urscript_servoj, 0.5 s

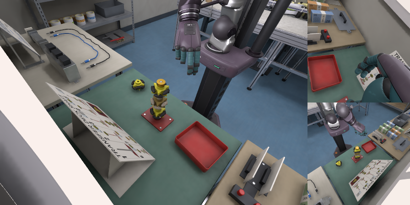R joints 15 5 21 108 36 49 -59, 458 138 343, -11 9 -99, 69 73 -1, 54, tips 15 12 124, 24 81 125, 6 81 125, -10 40 66, -22 39 60. Torso joints 696. Camera 852 410 655, -44 -51 -74, -79 61 4
servoj([0.2626, 0.0864, 0.3581, 1.8790, 0.6341, 0.8560, -1.0220])
rq_move(112)
set_thumb([0.015, 0.012, 0.124])
set_index([0.024, 0.081, 0.125])
set_middle([0.006, 0.081, 0.125])
set_ring([-0.010, 0.040, 0.066])
set_little([-0.022, 0.039, 0.060])
set_torso([0.696])

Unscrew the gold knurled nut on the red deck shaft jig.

servoj([0.3584, 0.0768, 0.3370, 1.9429, 0.7900, 0.9002, -1.6622])
